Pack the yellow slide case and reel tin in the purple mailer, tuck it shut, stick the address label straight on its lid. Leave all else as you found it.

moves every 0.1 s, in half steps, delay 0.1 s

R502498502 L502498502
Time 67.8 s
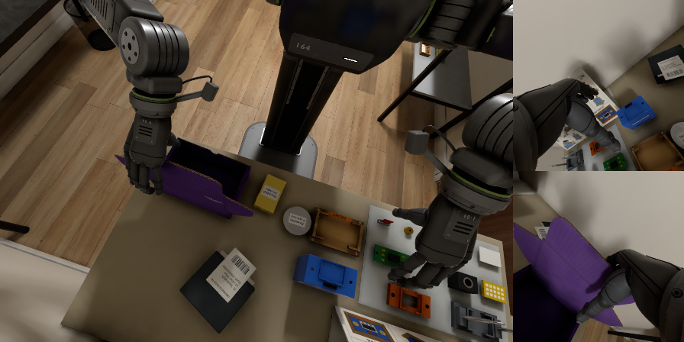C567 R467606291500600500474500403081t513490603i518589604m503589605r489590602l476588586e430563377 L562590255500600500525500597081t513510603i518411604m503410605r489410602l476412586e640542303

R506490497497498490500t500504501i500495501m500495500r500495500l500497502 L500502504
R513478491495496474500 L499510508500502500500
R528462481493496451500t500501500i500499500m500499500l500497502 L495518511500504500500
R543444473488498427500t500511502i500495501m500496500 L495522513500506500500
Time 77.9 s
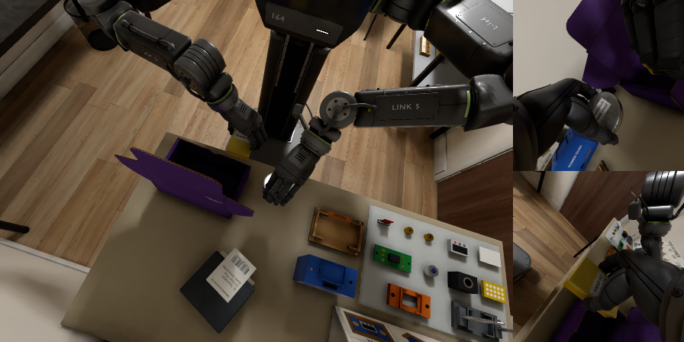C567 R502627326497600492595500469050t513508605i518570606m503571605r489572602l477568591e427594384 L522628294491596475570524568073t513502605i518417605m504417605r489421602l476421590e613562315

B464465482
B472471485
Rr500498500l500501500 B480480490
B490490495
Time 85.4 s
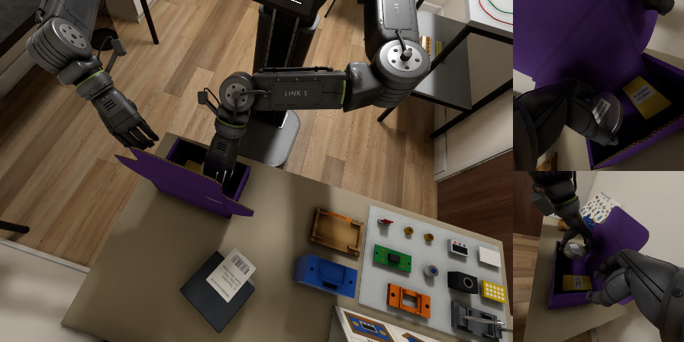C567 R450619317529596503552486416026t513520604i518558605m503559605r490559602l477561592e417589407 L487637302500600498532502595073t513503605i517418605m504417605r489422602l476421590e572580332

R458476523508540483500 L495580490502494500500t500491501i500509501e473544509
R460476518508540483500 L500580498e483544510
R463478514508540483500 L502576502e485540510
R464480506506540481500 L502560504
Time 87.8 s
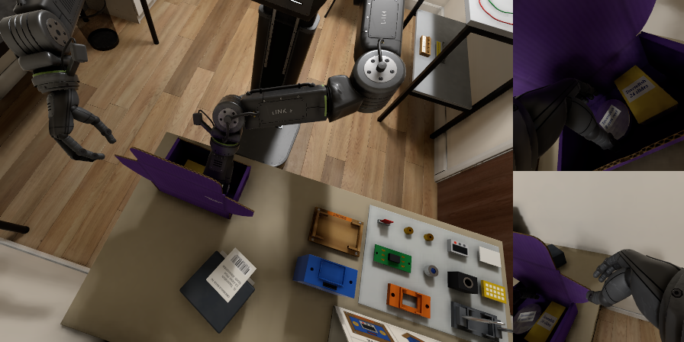C567 R434612303557579477463500407026t513520604i518558605m503559605r490559602l477561592e415585410 L486648300500600500528500596081t512510603i518412604m503411605r489411602l477416588e566587333

L529388511503502508500t500484501i500515501m500512500r500512500l500511504e545424489
L558402500506502517500t500487500i500512500m500512500r500511500l500510503e584434491
L589420482511504529500t500487500i500512500m500512500r500511500l500510501e623462499
L609436468514504537500t500486500i500511500m500512500r500512500l500512500e648496512
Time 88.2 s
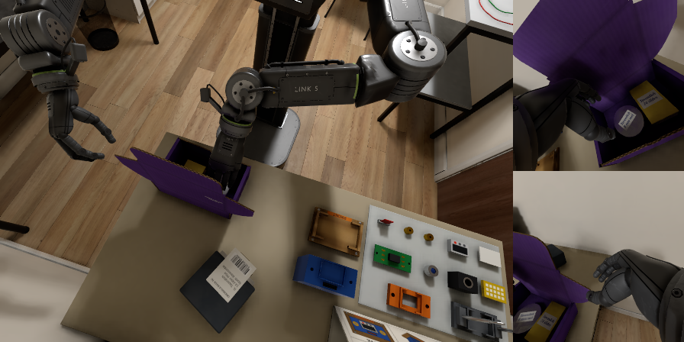C567 R434612303558579477463500407026t513520604i518558605m503559605r490559602l477561592e415584410 L492629301493600502529501596055t512493604i518428605m503423605r489423602l477427592e575575331

L616442459516506540500t500492500i500512500m500512500r500512500l500510500
L618446457514506541500t500495500i500505500m500512500r500512500l500504500
L612448454514506541500t500497500i500505500m500505500r500505500l500503500
L589454446514504541500i500502500m500505500r500505500
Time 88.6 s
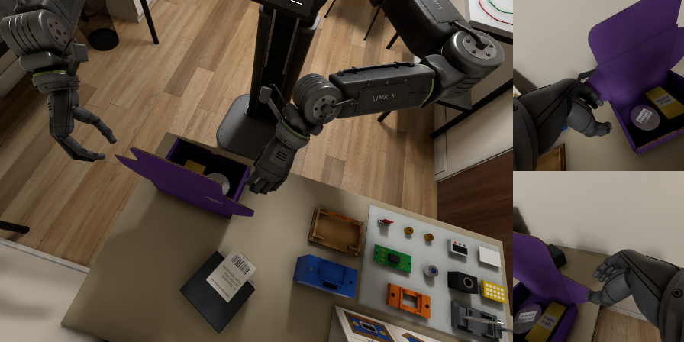C567 R434612303557579477463500407026t513520604i518558605m503559605r490559602l477561592e415585410 L511619294469594511533499595032t512483604i518439605m503438605r489438602l477438592e602574335

L561462433515504543500t500499500i500501500m500501500
L521472415514504541500t501496499i500503499m500503499
L486482405512504539500t500499500i500501500m500501500
L457496422509504529500t500497500i500502500m500501500
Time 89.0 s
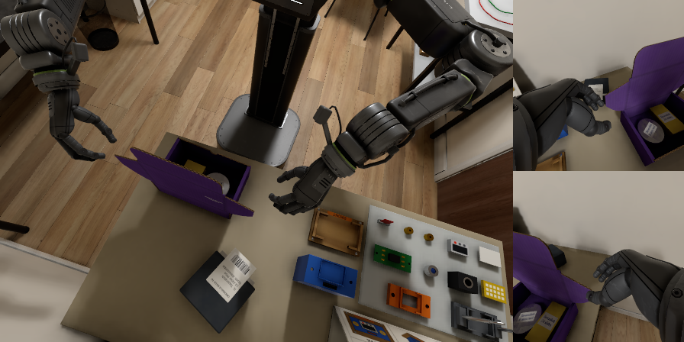C567 R434612303557579477463500407026t513520604i518558605m503559605r490559602l477561592e415585410 L520612281447582521536499593026t513480604i518442605m503441605r489441602l477439592e613577340

L446508450t500494499i500503500m500502500e431516473
L460510480503500506500t500500501i500499500m500501500
L479504496500498502500t500502500
Lm500499500
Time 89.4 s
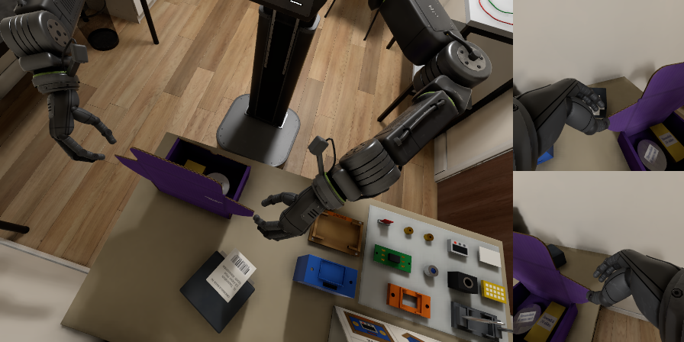C567 R434612303557579477463500407026t513520604i518558605m503559605r490559602l477561592e415585410 L512613272439575525537499593022t513477604i518443605m503442605r489441602l477439592e603580336

hold
hold
hold
hold
L498500504
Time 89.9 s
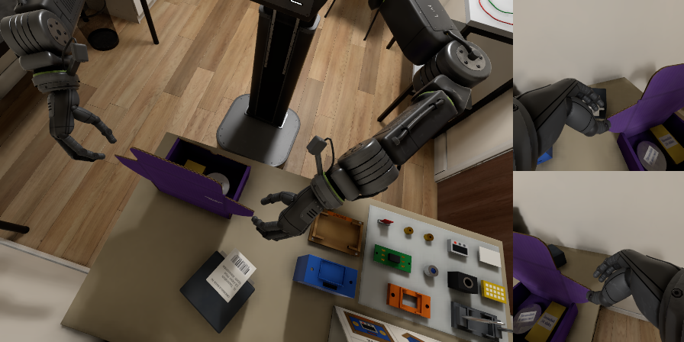C567 R434612303557579477463500407026t513520604i518558605m503559605r490559602l477561592e415585410 L512613272439575524536500593027t513480604i518442605m503441605r489441602l477439592e603580336

hold
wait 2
R510514499 L491510507
R520528496t500502500i500498500m500498500r500498500l500498500 L481522512t500498500i500502500m500502500r500502500l500502500
R527536493t500504499i500499500m500499500 L473530515t500496500m500501500
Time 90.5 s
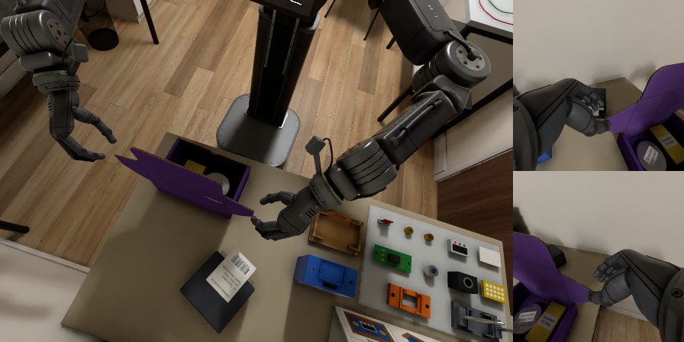C567 R434612303557579477463500407026t513520604i518558605m503559605r490559602l477561592e415585410 L512613272439575524536500593027t513480604i518442605m503441605r489441602l477439592e602580336

R527534493t501511497i500495499m500498499r500496500l500496500e511510487 L473530515t501489498i500506499m500503499r500504500l500504500
R524528495t500503500i500497500m500497500 L477526513t500497500i500503500m500504500
R518522496t500504500m500499500r500496500l500496500 L483522512498502500500t500496499i500503499m500502500r500505500l500505500
R514516498t499496502i500501501m500500501r500498500 L489514507t499503501i500500501r500503500l500502500
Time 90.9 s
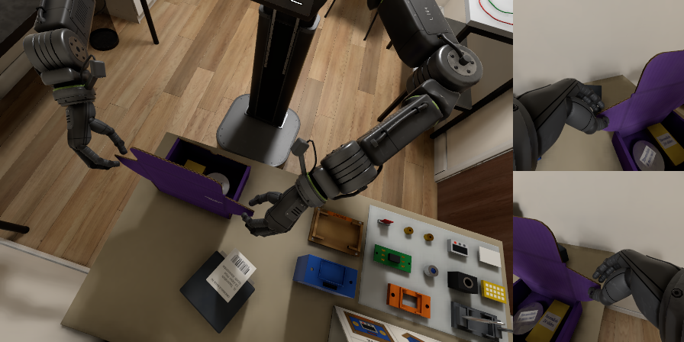C567 R439619301557579477463500407015t513528603i518555605m503557604r490556602l477558592e416587408 L507619274439575524536500593016t513473603i518446605m503444605r489444602l477443592e600582335

R508508499t500499501i500499501m500498501r500498500l500497500 L492508505l500502500
Rt501507498i500495499m500497500 Lt501493498i500504499m500502499
R502500502t500501500i500498500m500498500r500499500 Lt500500501i500502500m500502501
Rt500503499i500497499 Lt500496499i500504499m500501500
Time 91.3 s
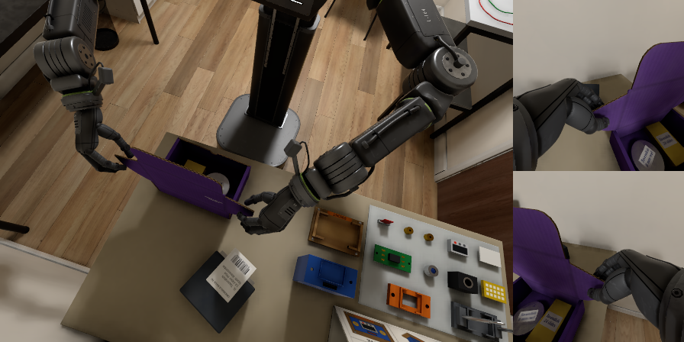C567 R441621300557579477463500407015t513526604i518554606m503555605r490553602l477554592e417588408 L505621275439575524537500593016t513474604i518447605m503445605r489447602l476446592e599583335

Rt500507498i500496499m500498499r500495500l500496500 Lt501492498i500506499m500502500r500504500l500504500
Rt500502501i500496500m500495500l500494500 Lt500498501i500503501m500504500r500506500l500506500
Rr500495500l500494500 Li500503501m500505500
Rt499499502i500498501r500495500l500494500 Lt499501502i500503501r500506500l501506500
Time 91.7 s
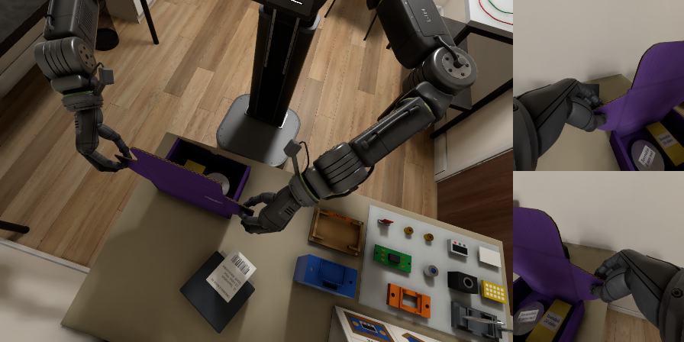C567 R441621300557579477463500407005t513533603i518549604m503552605r490550602l477551592e417588408 L505621275439575524537500593005t513467603i518452605m503448605r489450603l476449592e599583335

Rt500503500i500496500m500495500r500495500l500495500 Lt500497500i500506500m500505500r500506500l501506500
Rt500505500i500495500m500495500r500495500 Lt500495500m500505500
Rt500505500i500495500m500495500r500498500 Li500504499m500505500
Rt500502499 Lt500498499
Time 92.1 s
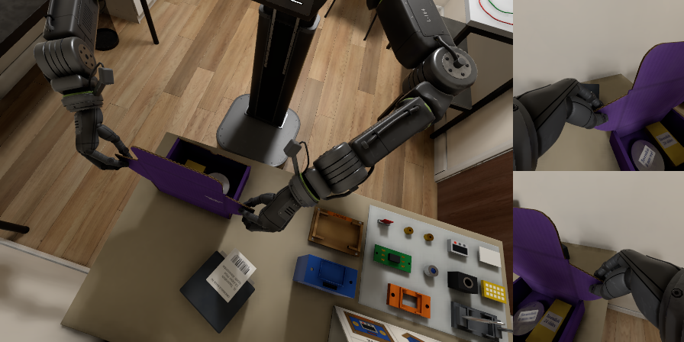C567 R441621300557579477463500407001t513532605i518546605m503546605r490545603l476545592e417588408 L505621275439575524537501593002t513469605i518455606m503453605r489456603l477456592e599583335

Rt501512495i499495497m500498498r500498499l500498500 L500500504t501487495i499508497m500501499r501503499l500503500
Rt503522490i499490495m500496497r500496498 Lt502478490i499513495m500503497r501504498
Rt504528486i499488493m501495496 Lt503472486i498516493m500505496r501505498
Rt503526487i499487494r501496498 Lt503474487
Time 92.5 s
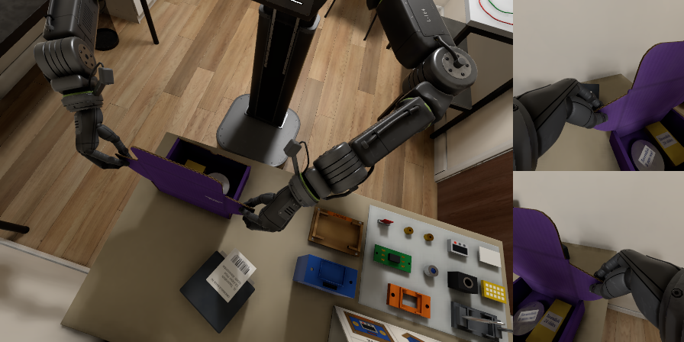C567 R441621300557579477463500407000t513533604i518544605m503545605r489544602l476543592e417588408 L505621275439575524537501593000t513467605i518456606m503456605r490457603l477458592e599583335

R503498506500506500500m501494497 L501498506500492500500t503473487i495517492m501506498l500501500
R505498510500518500500 L503498510500482500500m501505498
R508498515500528502500 L506498517500470500500
R510498519500538500500i497486494 L506500521500462500500
